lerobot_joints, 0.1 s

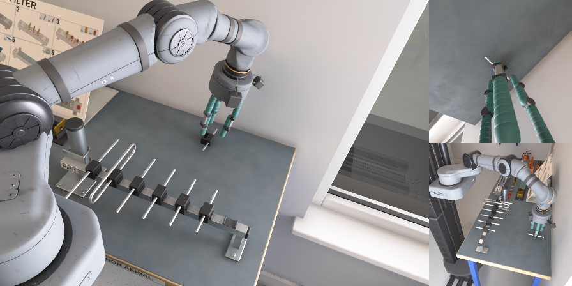R joints -37 65 72 43 -14 82 127, 639 -89 914, 0 18 -98, 2 98 18, 50. Torso joints 843. Base. Camera -101 -303 1586, 70 19 -69, 37 -92 11
{"j1.pos": -37.1, "j2.pos": 64.6, "j3.pos": 72.5, "j4.pos": 43.1, "j5.pos": -13.8, "j6.pos": 82.0, "j7.pos": 126.6, "grip.pos": 39, "t1.pos": 843.4, "forward.pos": 0.0, "left.pos": 0.0, "turn_left.pos": 0.0}

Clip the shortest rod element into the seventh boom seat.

{"j1.pos": -37.5, "j2.pos": 65.0, "j3.pos": 72.6, "j4.pos": 43.1, "j5.pos": -13.4, "j6.pos": 81.5, "j7.pos": 126.4, "grip.pos": 39, "t1.pos": 843.5, "forward.pos": 0.0, "left.pos": 0.1, "turn_left.pos": 0.0}
